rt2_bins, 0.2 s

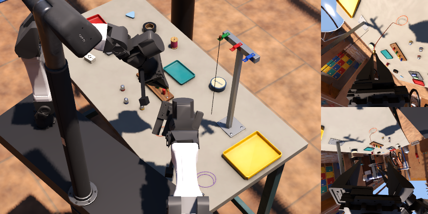R 235 -103 204, 54 60 -59, -55 78 30, 75. L 341 15 233, 60 -17 -78, -51 67 -54, 7. Camera -519 -740 1474, 48 43 -76, 67 -74 0

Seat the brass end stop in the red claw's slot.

0 128 128 128 128 128 128 0 132 114 154 147 101 105 236
